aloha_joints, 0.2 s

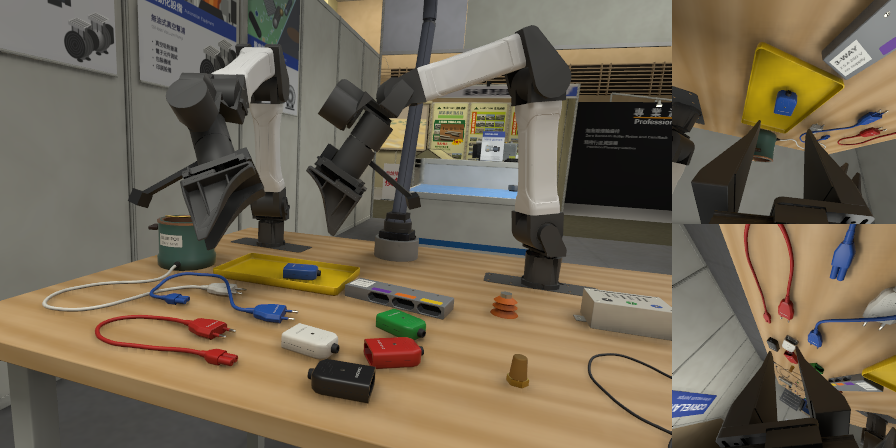R joints 16 9 108 28 63 -89, 481 -139 110, 38 58 -73, -79 -22 -58, 30. L joints 60 7 105 37 84 -11, 247 -46 102, 17 -51 -85, 95 30 1, 58. Camera 928 248 233, -90 -39 -17, -40 91 4
[1.050, 0.121, 1.826, 0.642, 1.464, -0.191, 0.78, 0.283, 0.151, 1.884, 0.483, 1.105, -1.558, 0.40]

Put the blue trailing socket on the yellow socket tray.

[1.050, 0.108, 1.825, 0.660, 1.464, -0.192, 0.78, 0.283, 0.151, 1.884, 0.483, 1.105, -1.558, 0.40]
